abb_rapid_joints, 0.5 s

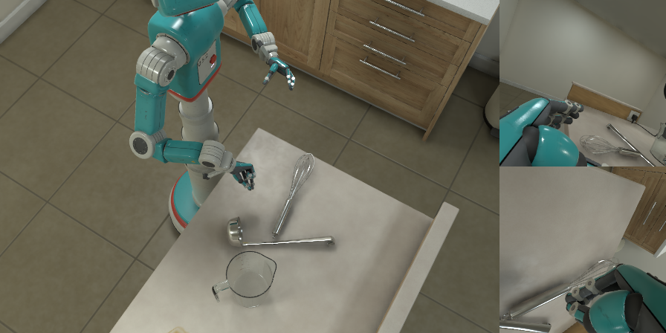R joints 1 33 0 116 42 -68 -105, 351 -212 1004, 78 -31 -55, 0 87 -49, 0, tips 10 28 81, 16 31 82, 4 31 82, -6 27 40, -14 27 36. L joints -29 46 -12 131 40 4 70, 260 87 1076, 31 -94 -12, -95 -29 -13, 63, tips 10 8 81, 14 -69 82, 3 -70 83, -8 -70 80, -19 -69 68. Torso joints 502. Camera 718 -771 2390, -26 39 -88, 85 53 -1
T_ROB_R: MoveAbsJ [1.3,32.8,0.0,115.9,42.4,-68.3,-104.7], vmax, fine, tool0;
T_ROB_R: g_MoveTo 0.0;
T_ROB_R: Set_thumb [10.0,27.6,80.8];
T_ROB_R: Set_index [15.6,31.3,82.4];
T_ROB_R: Set_middle [4.0,30.8,82.1];
T_ROB_R: Set_ring [-6.2,26.8,40.1];
T_ROB_R: Set_little [-13.8,26.6,35.7];
T_ROB_L: MoveAbsJ [-28.5,46.4,-12.0,130.9,40.4,3.9,69.8], vmax, fine, tool0;
T_ROB_L: g_MoveTo 63.4;
T_ROB_L: Set_thumb [9.9,7.6,81.4];
T_ROB_L: Set_index [13.9,-69.4,82.1];
T_ROB_L: Set_middle [2.6,-69.7,82.7];
T_ROB_L: Set_ring [-8.3,-70.2,80.2];
T_ROB_L: Set_little [-18.6,-68.6,67.6];
Set_torso [502.4];

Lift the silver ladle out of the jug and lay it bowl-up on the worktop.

T_ROB_R: MoveAbsJ [0.9,22.4,14.6,117.6,40.2,-67.7,-83.8], vmax, fine, tool0;
T_ROB_R: Set_thumb [9.8,30.0,79.5];
T_ROB_R: Set_index [14.8,29.6,82.1];
T_ROB_R: Set_middle [4.1,29.8,80.8];
T_ROB_R: Set_ring [-6.3,26.8,40.2];
T_ROB_R: Set_little [-13.6,26.7,35.8];
T_ROB_L: MoveAbsJ [-28.5,46.4,-12.1,130.9,40.4,3.9,69.8], vmax, fine, tool0;
